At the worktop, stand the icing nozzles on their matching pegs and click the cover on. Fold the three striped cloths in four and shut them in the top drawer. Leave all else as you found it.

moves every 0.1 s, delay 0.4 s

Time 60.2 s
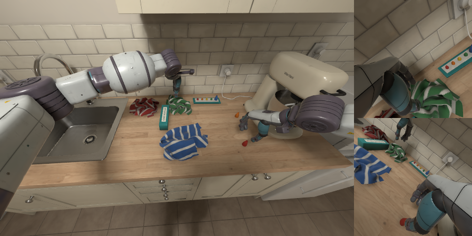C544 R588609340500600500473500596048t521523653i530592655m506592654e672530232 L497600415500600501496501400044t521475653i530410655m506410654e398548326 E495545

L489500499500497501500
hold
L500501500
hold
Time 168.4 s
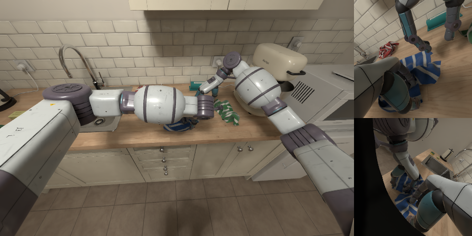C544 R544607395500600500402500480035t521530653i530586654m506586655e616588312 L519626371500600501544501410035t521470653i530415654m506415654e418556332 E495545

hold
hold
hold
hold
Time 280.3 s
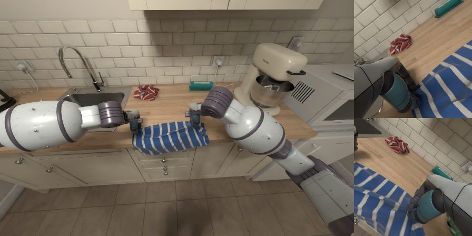C544 R525612360500600499485501599000t522547654i530566655m506562655e622608290 L445626363500600500503500400015t521466653i530433655m506428654e346550280 E495545

Lt500492500m500505500
Lt500492500m500506500
Lt500492500
hold
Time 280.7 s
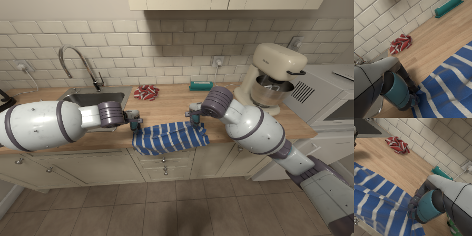C544 R525612360500600499485501599000t522547654i530566655m506562655e622608290 L445626363500600500503500400005t521462654i530439654m506433655e346550280 E495545

Lt501489497i500504498m500503498
Lt501484495i499508497m501505497
Lt502480494i499510496m501506497
hold
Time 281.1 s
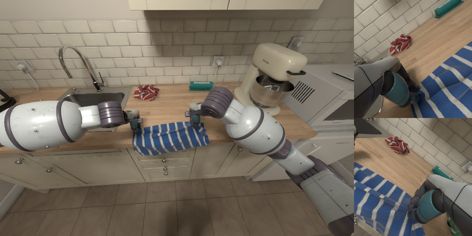C544 R525612360500600499485501599000t522547654i530566655m506562655e622608290 L445626363500600500503500400000t521458655i530439654m506438655e346550280 E495545

Lt502480494
hold
hold
L499502501
L499499502
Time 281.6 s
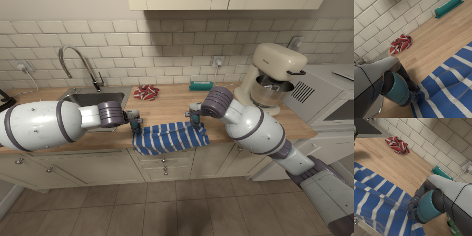C544 R525612360500600499485501599000t522547654i530566655m506562655e622608290 L445626363500600500503500400000t521457655i529440654m506440654e346550280 E495545

R500501502 L499495504
R500501503 L499491506e501492503
R499501504501500500500 L499490508
R499501505 L499492509
R500502506 L498496510499500500500
R500503507 L498499512
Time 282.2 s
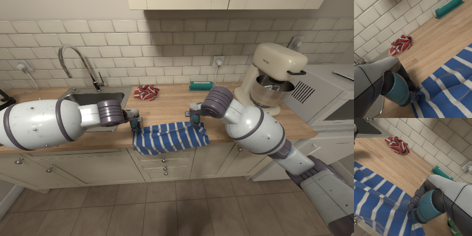C544 R525612360500600499485501599000t522547654i530566655m506562655e622608290 L445625364500600501503500400000t521457655i529440654m506441654e346549280 E495545

R499503509 L498501514
R499503511 L498501516
R499503513 L498500518
R498503515 L498500520
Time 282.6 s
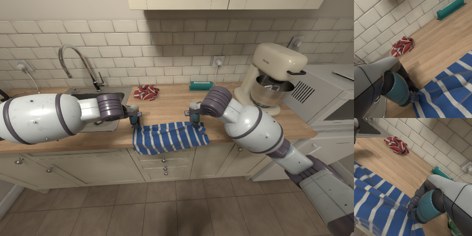C544 R525613363500600500485500599000t522547654i530566655m506562655e622608290 L444622368500600500503500400000t521457655i529440654m506441654e347547282 E495545

R498504517 L498500522501500500500e508498511
R498504519 L497500524e508497511
R498504521 L497499527e509498512
R498504523 L497500528e510500513
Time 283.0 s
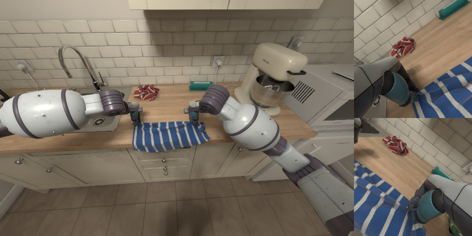C544 R524614368500600500485500599000t522547654i530566655m506562655e621608292 L444622375500600499503499400000t521457655i529440654m506441654e349547285 E495545

R498505524 L497500530e510500514
R498506525501500501500 L497500531
R498505525 L497500530
R498504524 L497500528
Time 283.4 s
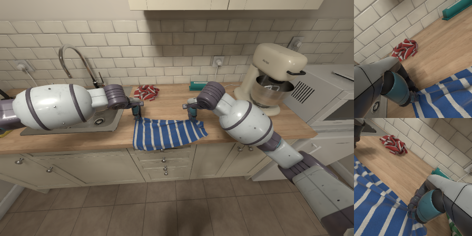C544 R524616377501600500485501599000t522547654i530566655m506562655e617608296 L443622387500600500503500400000t521457655i529440654m506441654e353547291 E495545

R498503519 L498500523
R498503513 L498500517
R499501507 L499500508
L500500502
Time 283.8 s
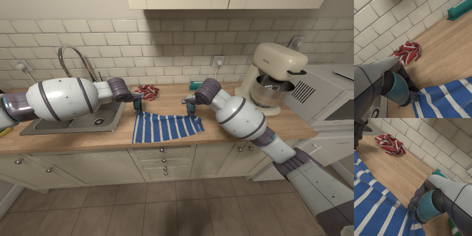C544 R523618388500600500485500599000t522547654i530566655m506562655e613608299 L442622400500600500503500400000t521457655i529440654m506441654e358547296 E495545

hold
hold
hold
R500499500
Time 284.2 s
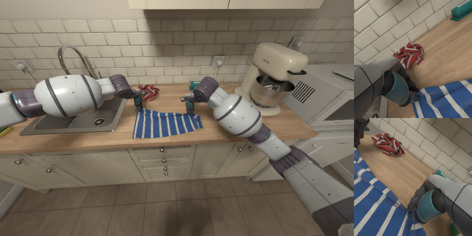C544 R523619391500600500485500599000t522547654i530566655m506562655e611608300 L442622404500600500503500400000t521457655i529440654m506441654e360547298 E495545

R501495500 L499499501
R501490499 L499496501e501494501
R501485499 L499494501
R501481499 L500493501
R501481499499500500500 L499495501
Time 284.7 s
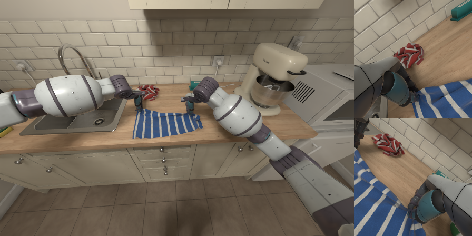C544 R523618391500600500485500599000t522547654i530566655m506562655e612607300 L442622404500600500503500400000t521457655i529440654m506441654e360547298 E495545

R501480499 L499493503
R501479499e501489510 L499492503
R501479499 L499492502500500501500
R501479499 L499493501
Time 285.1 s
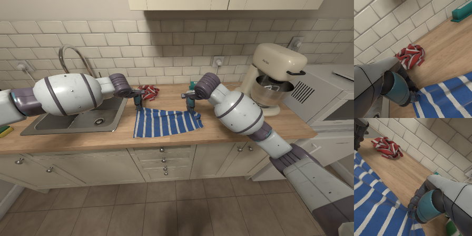C544 R523612391500600501485499599000t522547654i530566655m506562655e611605303 L441620405500600500503500400000t521457655i529440654m506441654e360546299 E495545

R501479499 L500493502
R501481499 L499494502
R501483500 L499494502
R501487500 L499495501
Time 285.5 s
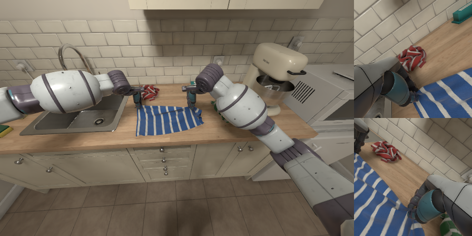C544 R523604390500600500485500599000t522547654i530566655m506562655e612601305 L441617406500600500503500400000t521457655i529440654m506441654e360544298 E495545

R500491499
R500495499 L500499500
hold
hold
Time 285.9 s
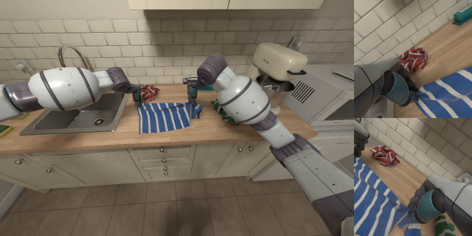C544 R524595390500600500485500599000t522547654i530566655m506562655e611598309 L440614407499600500503500400000t521457655i529440654m506441654e360543299 E495545

hold
hold
hold
hold
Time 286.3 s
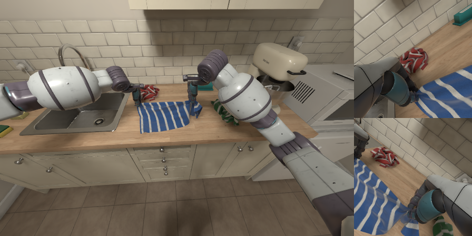C544 R524593390500600500485500599000t522547654i530566655m506562655e611597309 L441613407499600500503500400000t521457655i529440654m506441654e360543299 E495545

hold
hold
hold
hold
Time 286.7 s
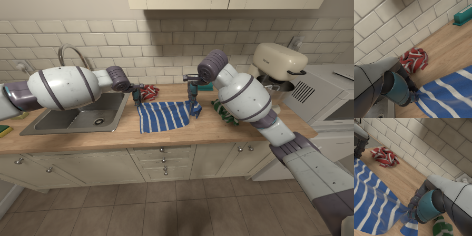C544 R524593390500600500485500599000t522547654i530566655m506562655e611597309 L441613407499600500503500400000t521457655i529440654m506441654e360543299 E495545

hold
hold
hold
R499503500 L498500501
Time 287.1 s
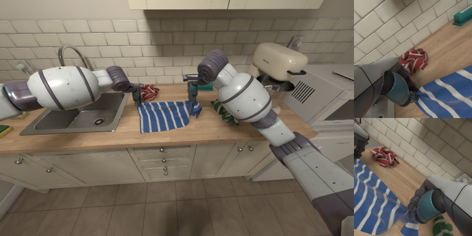C544 R524593390500600500485500599000t522547654i530566655m506562655e611597309 L441613407499600500503500400000t521457655i529440654m506441654e360543299 E495545

R497506499500499499500 L495500501
R494510498 L493501500
R493511498500500500500 L492502500
R492512498 L491502500
R492512498 L490502501e497497496
R492513497 L490502501
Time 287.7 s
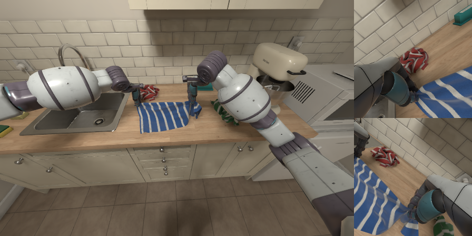C544 R523595390500600500484500599000t522547654i530566655m506562655e610598309 L439613407499600500503500400000t521457655i529440654m506441654e359543298 E495545

R492513497 L491502500
R492513498 L491504499499500499500
R491512498 L490502501
R491512498 L490502501
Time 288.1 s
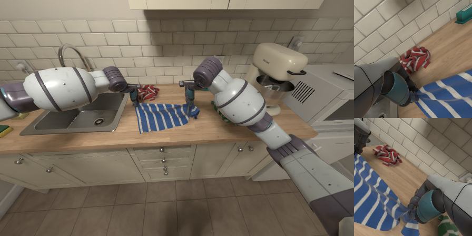C544 R520601389500600500484500599000t522547654i530566655m506562655e608601308 L436615407499600500503500400000t521457655i529440654m506441654e358543297 E495545

R491512498 L490503500
R491511498 L490502500
R491511498 L490502500
R491511498 L490502500
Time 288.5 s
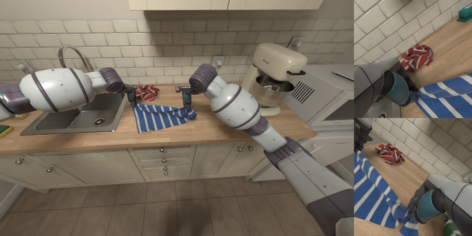C544 R516605388500600500484500599000t522547654i530566655m506562655e607603307 L432616408500600500503500400000t521457655i529440654m506441654e356544295 E495545

R490511498 L490503501
R490511498 L489503501
R490511498 L489504500
R489511498 L488504500
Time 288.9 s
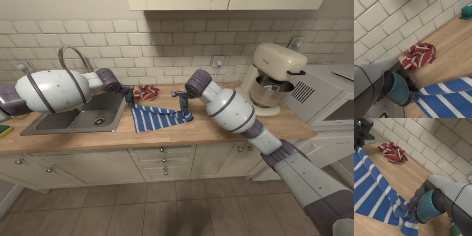C544 R512611388500600500484500599000t522547654i530566655m506562655e604607306 L428617408500600500503500400000t521457655i529440654m506441654e355544293 E495545

R489510498 L489504500e497498497
R490509499 L490503500
R492508499e496501501 L491503500
R493506499 L492502501
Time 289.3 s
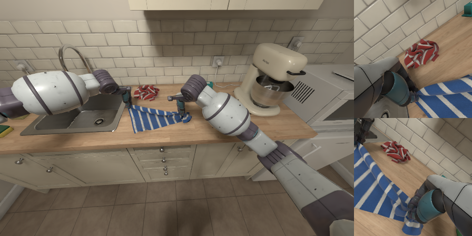C544 R508616387500600500484500599000t522547654i530566655m506562655e601609306 L423618408500600500503500400000t521457655i529440654m506441654e353545291 E495545

R495505499 L495502500
L497501500
hold
hold
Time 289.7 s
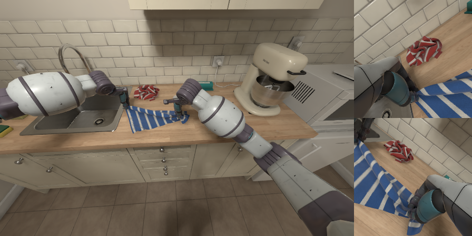C544 R504619386500600500484500599000t522547654i530566655m506562655e599610306 L419619408500600500503500400000t521457655i529440654m506441654e352544289 E495545

hold
R500500500
Rt501509497i500497498m500502499
Rt500489500i500516501m500520501
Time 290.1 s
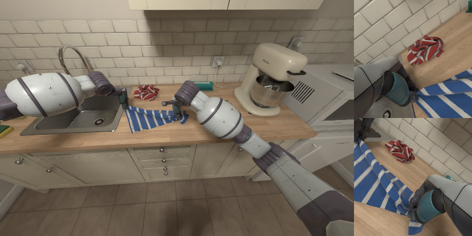C544 R503620386500600500484500599000t522547654i530566655m506562655e598611306 L418620408500600500503500400000t521457655i529440654m506441654e352544289 E495545

Rt499472500i500530500m500535502
Rt499467500m500528500
Ri500522499m500518499
Rt500490499i500510499m500509498
hold
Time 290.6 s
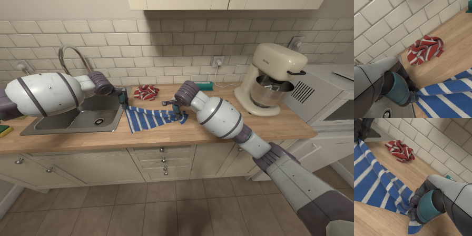C544 R503620386500600500484500599020t522539654i530579656m506579656e598611306 L418620408500600500503500400000t521457655i529440654m506441654e352544289 E495545

Ri500501500
hold
hold
hold
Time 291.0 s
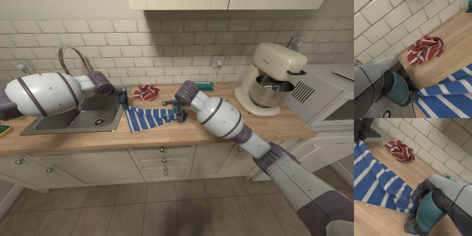C544 R503620386500600500484500599063t521516653i530600655m506599655e598611306 L418620408500600500503500400000t521457655i529440654m506441654e352544289 E495545

R500495500
R501489500
R502483501
R503481502
R504482503
R506485504
